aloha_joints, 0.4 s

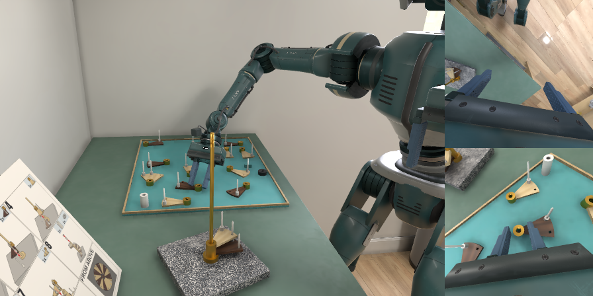R joints 85 90 -123 100 -51 17 -59, 421 -440 27, 58 33 -74, 50 -87 0, 35. L joints 97 47 -75 117 -76 106 -107, 379 174 292, 0 0 -100, 0 100 0, 110. Torso joints 364. Base. Camera 936 307 504, -59 -72 -37, -78 62 2
[1.697, 0.816, -1.302, 2.036, -1.325, 1.850, -1.874, 1.00, 1.489, 1.575, -2.155, 1.739, -0.894, 0.290, -1.025, 0.32, 0.364, 0.000, 0.000, 0.000]

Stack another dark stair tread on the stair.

[1.697, 0.816, -1.302, 2.036, -1.325, 1.850, -1.874, 1.00, 1.489, 1.575, -2.155, 1.739, -0.896, 0.291, -1.023, 0.00, 0.364, 0.000, 0.000, 0.000]
